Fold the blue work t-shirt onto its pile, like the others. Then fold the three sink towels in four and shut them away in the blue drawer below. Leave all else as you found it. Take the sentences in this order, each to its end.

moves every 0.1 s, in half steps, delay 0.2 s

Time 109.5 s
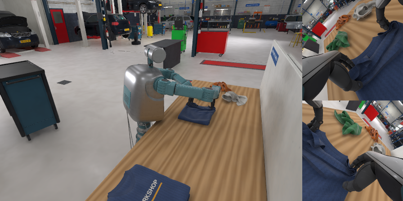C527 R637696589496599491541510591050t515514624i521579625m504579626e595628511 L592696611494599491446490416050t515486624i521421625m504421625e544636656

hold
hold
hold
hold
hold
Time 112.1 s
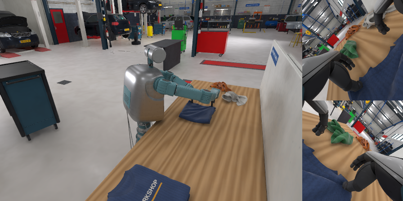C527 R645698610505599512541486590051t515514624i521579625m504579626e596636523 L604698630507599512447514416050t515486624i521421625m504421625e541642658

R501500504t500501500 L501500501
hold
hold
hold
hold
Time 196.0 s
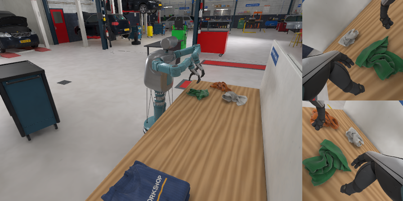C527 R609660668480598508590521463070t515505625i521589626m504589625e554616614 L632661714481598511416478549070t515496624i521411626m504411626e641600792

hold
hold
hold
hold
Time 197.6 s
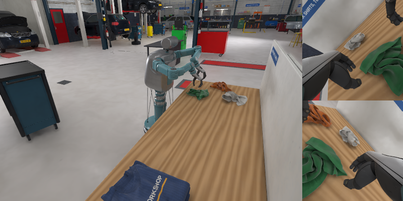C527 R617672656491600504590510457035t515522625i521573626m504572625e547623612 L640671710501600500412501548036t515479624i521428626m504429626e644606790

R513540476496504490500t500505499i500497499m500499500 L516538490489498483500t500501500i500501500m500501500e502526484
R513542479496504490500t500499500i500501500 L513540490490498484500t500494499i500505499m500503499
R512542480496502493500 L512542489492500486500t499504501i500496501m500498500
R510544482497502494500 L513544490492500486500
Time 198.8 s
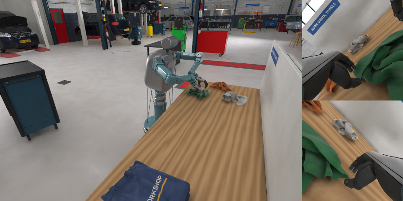C527 R623698646501600499589499454032t515523624i521570625m504570625e544635612 L649697704527595486415530544032t515477624i521430625m504430625e644626781

hold
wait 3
R503498500 L503498500
hold
hold
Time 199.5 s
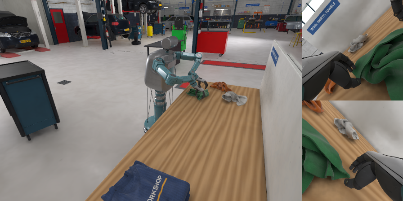C527 R623698646501600499589499454032t515523624i521570625m504570625e545635613 L649697704527595486415530544032t515477624i521430625m504430625e644626781

hold
R500508500 L500508500
R501516501 L500516500499500499500
R501522501 L500520500
R501520501500500497500 L500518500
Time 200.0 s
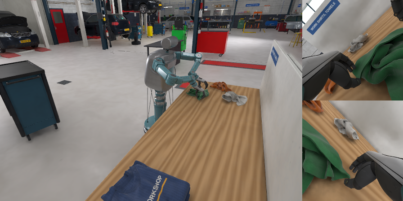C527 R624700646501600499589499454032t515523624i521570625m504570625e545636613 L649699704527595486415531544032t515477624i521430625m504430625e644627781

R500520500 L500518500
R500518500 L500516500501502499500
R500512500 L500510500
L500504500500500500500
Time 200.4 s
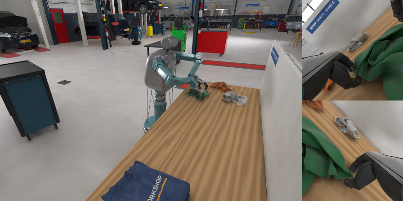C527 R624704646502600499589498454032t515523624i521570625m504570625e545639614 L650702704528595486416531544032t515477624i521430625m504430625e644630781

hold
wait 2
Rt500502500i500498500m500497500 L501500499t501497500i500503500m500502500
R503500500t500505500i500495500m500495500 L504500499t500495500i500505500m500504500
L506500497i500505500
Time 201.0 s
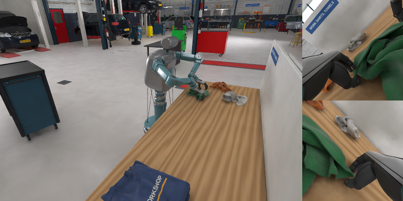C527 R624704647502600499589498454032t515523624i521570625m504570625e545639614 L650703704528595486416531544031t515476624i521430625m504430625e644630780

R503500500t500504500i500495500m500495500 L506498497t500496500i500505500m500504500
R501500499t500504500i500495500m500495500 L506498497t500496500i500506500m500504500
R503500497t500504500i500495500m500495500 L506498497m500504500
Ri500495500m500495500 Lt500497500i500506500m500504500
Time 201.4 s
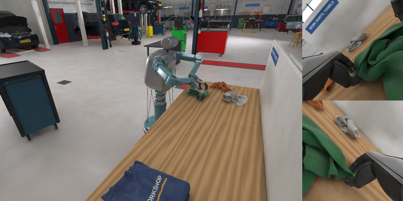C527 R624704646502600499589498454020t516528624i521564625m504563625e545639614 L651702704528595486416531544020t515471624i521436626m504435625e644630780

R503500500t499504500i500495500m500495500 L504498499t500496500i500506499m500504500
R503500500t499504500i500495500m500495500 L506498497t500496500i500506499m500504500
Rt500504500i500495500m500495500 L506500497t500496500i500506500m500504500
R501500499t500504500i500495500m500495500 L503500497t500496500m500504500
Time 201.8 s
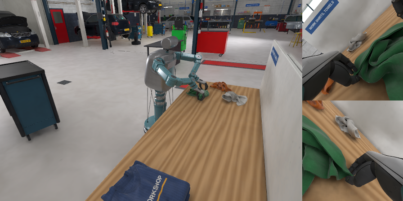C527 R625704646502600499589498454010t515533624i521558625m504557625e545639614 L652702703528595486416531544010t515467624i521443625m504440625e644630780

R501500499t500505500i500494500m500495500 L503498497t500496500i500504500m500504500
Rt500505500i500494500m500495500 Lt500496500i500506499m500504500
Rt500506500i500493499m500495500 Lt500495500i500506499m500504500
Rt500507499i500493498m500494499 Lt500494500i500506499m500504500
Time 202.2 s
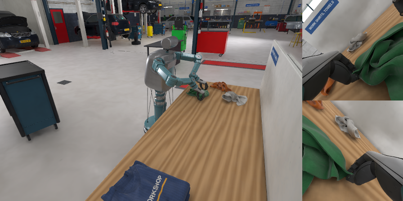C527 R625704646502600499589498454002t515536625i521554626m504552626e545639614 L652702703528595486416531544003t515464625i521447626m504445625e644630780

R500500500t501511497i500492497m500496498 Lt500493499i500506498m500505500
Rt502526490i498482492m501491495 Lt500497499i499503499m500505500
Rt505539481i497474487m501487493 Lm500505500
Rt505542478i495471485m502486492 Lt500488496i498508497m500502498
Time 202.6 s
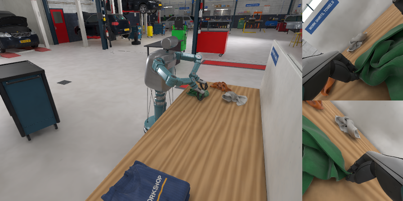C527 R625704646502600499589498454000t515536626i522552626m504550626e545639614 L652702703528595486416531544000t515463626i522447626m504449626e644630780

Rt505542477i495472485 Lt503474490i498517493m501505496
Lt505461481i497526487m501509493
Rt506543477i496473485m502486492 Lt506458478i497529485m501511493
R499494499 L500494500e503488500
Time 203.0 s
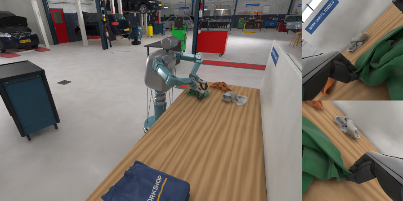C527 R625704646502600499589498454000t514536625i522550625m503548625e545639614 L652702703528595486416531544000t515462625i521448626m505451624e644630780

R497482500499500499500 L499484501501500501500
R496466499496500496500i496473485 L500470503501500504500
R494454497496498493500 L500458503503500506500
R494450497497500494500e489474488 L499454504504500507500
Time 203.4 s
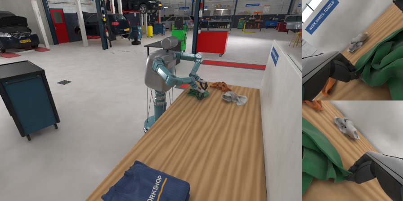C527 R625700646504600498589496454000t513537625i521549625m503548625e545638613 L652699703527595486415530544000t515461625i522448626m504452624e644627781

R493454498497500494500e493474490 L499456504503500506500
R494464500496500496500t507543477 L500466503503500506500
R496472499 L500476503
R499482499499500499500 L501484501e500482503
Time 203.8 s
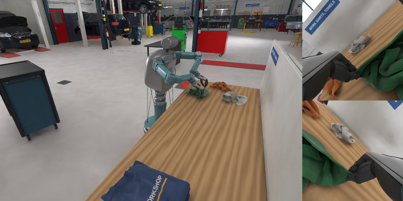C527 R624691645508600495589491454000t513537625i522548625m503548625e543633611 L652690704522597488414525545000t515460625i522448626m504452624e645621784

hold
hold
hold
hold
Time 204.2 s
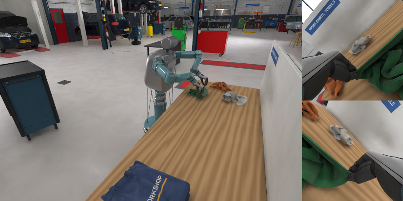C527 R623689645509599495588490455000t513537625i522548625m503548625e542632611 L652688704522597489414525545000t515460625i522448626m504452624e645618784

hold
R500488500497498491500 L503488500504496507500
R500476500495496483500 L506476497507494513500
R500462500495498486500 L507460496
R503450500496500493500 L507450499500500500500
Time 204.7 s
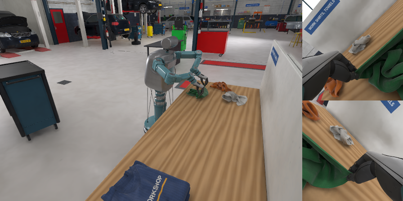C527 R624687645513599494588486456000t513537625i522548625m503548625e541632610 L652686704519598491413521544000t515460625i522448626m504452624e645616784

R507440499499502496500 L510440502497502497500e497462514
R506434497499502496500 L511436500497502494500
R504432499497502494500m502486492 L510432499497502494500
R504432499497502494500e504464499 L510432499499502496500
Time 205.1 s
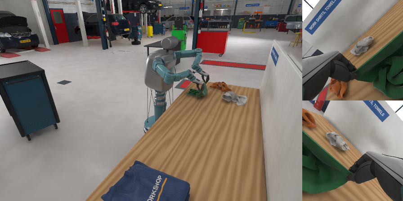C527 R625676645519598491587479456000t513537625i522548625m503548625e540628609 L654675704518598491412520544000t515460625i522448626m504452624e644609786

R506432500496502496500 L510432499499502496500
R507432499496500496500 L510434499497502494500
R507432499497500494500 L510434499497500494500e491464511
R507432499e501482499 L510434502497500494500e490462513
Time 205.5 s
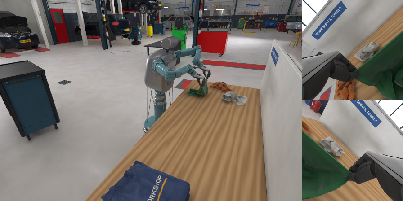C527 R626661645522597489586475455000t513537625i522548625m504549626e541621609 L656661704522597489414524545000t515460625i522448626m504452624e643602790

R507432499497500494500e506470503 L508432500497500494500e490466513
R510434499497500494500e506464503 L508434500497500494500e490470513
R510432499497502494500e507464504 L511430500497500494500e490470513
R507432499497500494500e506470506 L510432502497500494500e488472511
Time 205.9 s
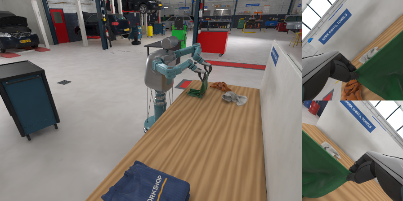C527 R628647644526596487585471456000t513537625i522548625m504549626e542615610 L658647703526596487415529544000t515460625i522448626m504452624e641595792

R507432499497500494500e506470506 L510434502497500494500e488472511
R507432499497500494500e507472507 L508434500497500494500
R508432500497500494500e507472507 L508432500497500494500
R508432500496500493500e504468507 L510432502496500493500
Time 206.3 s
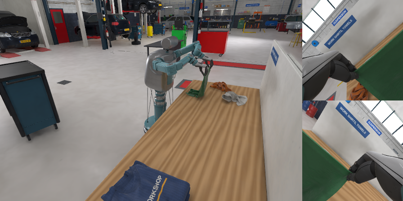C527 R630633644530594485584467456000t513537625i522548625m504549626e544608611 L660632703530594485416533544000t515460625i522448626m504452624e638589794

R508432500496500493500 L510432502496500493500
R508432500497500494500 L510434502497500494500
R510432499497500494500 L508432500497500494500
R507432499496500493500 L508434500496500493500
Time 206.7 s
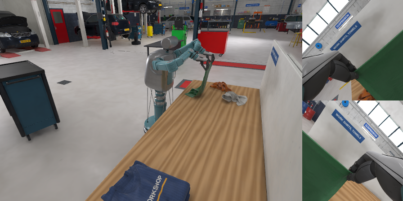C527 R632618644534592483582462457000t513537625i522548625m504549626e545602613 L662618703534592482418538543000t515460625i522448626m504452624e636584796

R507432499496500493500 L510432502496500493500
R508434500496500493500 L508434503497500494500e486476503
R508442500497500494500 L507442502497500494500e486478503
R506452500497500494500 L507452502497500494500m501510495e490486501
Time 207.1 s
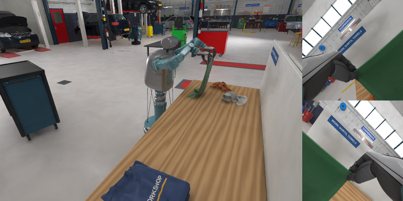C527 R634603644538590481580457458000t513537625i522548625m504549626e547596615 L664603703538590480420543542000t515460625i522448626m504452624e633580796

R504464499 L507464502e493490501
R503474500497500497500 L504474501497500497500
R500486500 L501486501
Lm499510494
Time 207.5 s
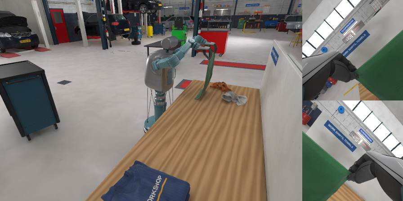C527 R635594644541589479579454459000t513537625i522548625m504549626e548593617 L666594704540589479421546541000t515460625i522448626m506452624e632577796

hold
R501502499
L500502500
hold
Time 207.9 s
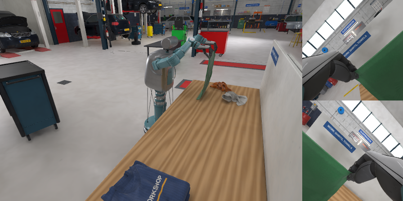C527 R635593644542588479578453459000t513537625i522548625m504549626e548592617 L666593704541589478421547541000t515460625i522448626m505452624e632577796

hold
hold
hold
hold
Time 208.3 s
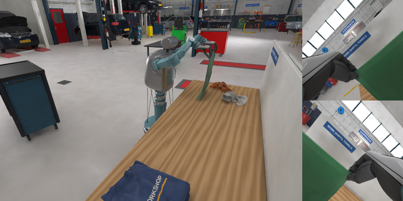C527 R635593644542588479578453459000t513537625i522548625m504549626e548592617 L666593704541589478421547541000t515460625i522448626m505452624e632577796

hold
hold
hold
hold
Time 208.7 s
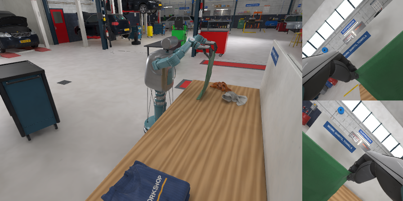C527 R635593644542588479578453459000t513537625i522548625m504549626e548592617 L666593704541589478421547541000t515460625i522448626m505452624e632577796

hold
hold
hold
hold
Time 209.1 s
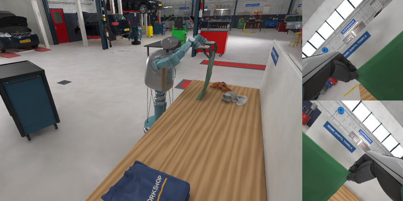C527 R635593644542588479578453459000t513537625i522548625m504549626e548592617 L666593704541589478421546541000t515460625i522448626m505452624e632577796

hold
hold
R494492503 L496492504501500499500
R490482507 L491482508500500497500
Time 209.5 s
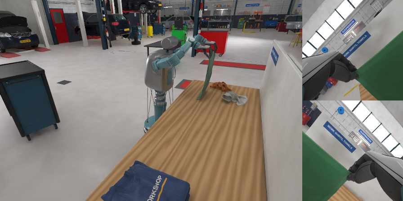C527 R635593644542588479578453459000t513537625i522548625m504549626e548592617 L666593704541589478421546541000t515460625i522448626m505452624e632577796

R486470511499500496500e493476507 L487470512499500496500
R483462514e491472508 L483462517499500496500
R478454518497500494500e494476508 L480454519497500494500
R477452519497500494500 L480452519497500494500
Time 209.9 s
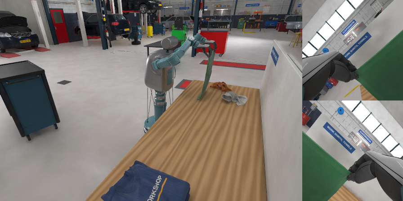C527 R633588646543588478578452460000t513537625i522548625m504549626e547589618 L664588705543588478422548541000t515460625i522448626m505452624e630575798

R480456517497500494500 L481456518499500496500
R483464514 L483464517499500496500
R487472510499500499500 L487474512
R490480507499500499500 L491482508499500499500
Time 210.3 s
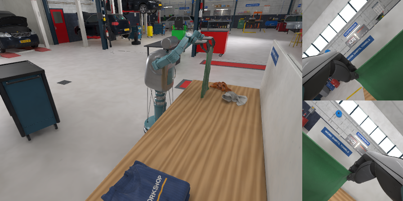C527 R629579650546585476576448460000t513538625i522549625m504549626e547584621 L660579709546586477424552540000t515460625i522448626m505452624e627572801

L496490504
hold
hold
L503500500
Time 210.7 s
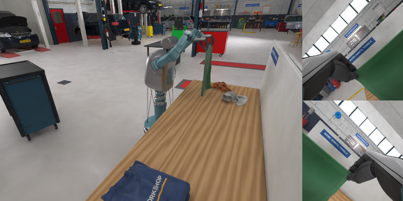C527 R627575651547585476575447461000t513538625i522549625m504549626e547583621 L658576710547585476425553539000t515460625i522448626m505452624e627571801

hold
hold
B500498500
B499493500
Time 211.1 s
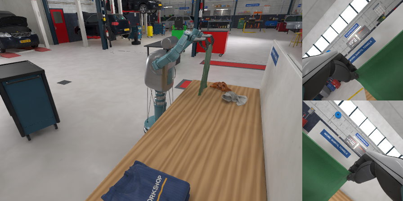C527 R627575651547585476575447461000t513538625i522549625m504549626e547583621 L658575710547585476425553539000t515460625i522448626m505452624e627571801

B499487500
B498481500
R499500496 B497476500
B497471500
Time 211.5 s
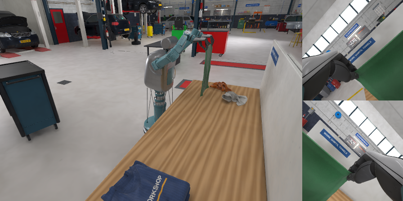C527 R625575648547585476575447461000t513538625i522549625m504549626e544583617 L656575707547585476425553539000t515460625i522448626m505452624e624571797

B497466500
B496461500
B496456500
B495451501
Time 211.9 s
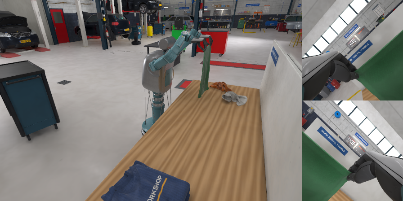C527 R618575636547585476575447461000t513538625i522549625m504549626e536583604 L649575696547585476425553539000t515460625i522448626m505452624e616571784

B495447501
B494444500
B494441500
B494438500
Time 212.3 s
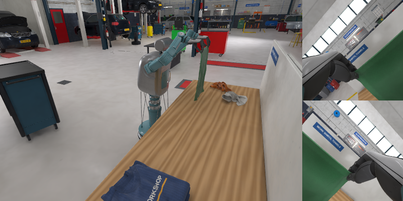C527 R606575617547585476575447461000t513538625i522549625m504549626e523583585 L636575677547585476425553539000t515460625i522448626m505452624e603571764

B493436500
B493433500
B493431500
B493430501
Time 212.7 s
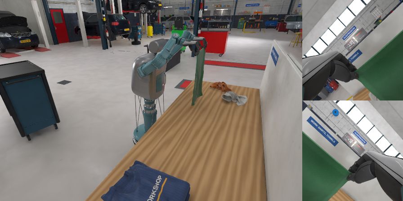C527 R590575593547585476575447461000t513538625i522549625m504549626e507583560 L621575653547585476425553539000t515460625i522448626m505452624e587571740

B493429501
B493429500
B493429500
B493430500
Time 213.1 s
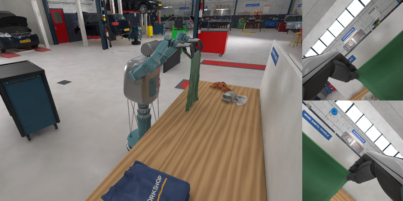C527 R573575567547585476576447461000t513538625i522549625m504549626e490583533 L604575626547585476425553539000t515460625i522448626m505452624e569571713

B493430500
B493432500
B493434501
B493436501
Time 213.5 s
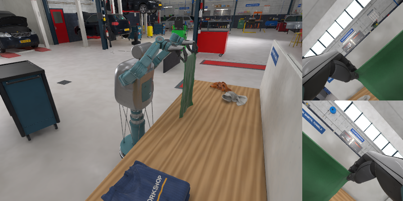C527 R556575540547585476576447461000t513538625i522549625m504549626e473583507 L586575599547585476425553539000t515460625i522448626m505452624e552571687

B494438500
B494442500
B495445500
B495449500
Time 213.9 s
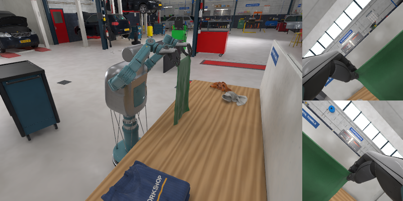C527 R540575516547585476576447461000t513538625i522548625m504549626e458583483 L571575575547585476425553539000t515460625i522448626m505452624e537571663

B495453500
B495458500
B496463500
B497467500
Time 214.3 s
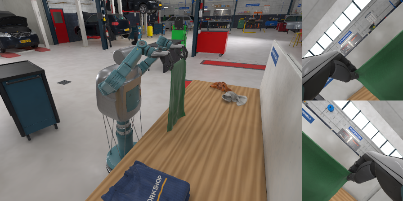C527 R528575497547585476576447461000t513538625i522548625m504549626e446583465 L559575556547585476425553539000t515460625i522448626m505452624e525571645

B498472500
B498478501
B498484501
B499489500
